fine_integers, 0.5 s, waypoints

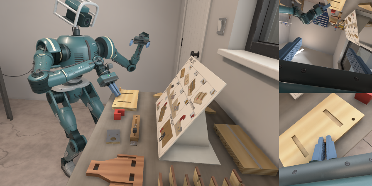R 492 -77 875, 70 7 -71, 10 -99 1, 6. L 309 309 1089, 44 -87 -22, 89 46 -6, 110. Base. Camera 1131 -699 1240, -57 73 -37, 77 63 5
49159,-7652,87512,-28692,-1557,-11916,624,30899,30932,108930,9350,16228,-8223,11000,0,0,0

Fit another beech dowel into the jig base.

49189,-7634,87439,-28734,-1543,-11753,2147,31079,30903,108878,9346,16251,-8236,11000,-7,-4,0
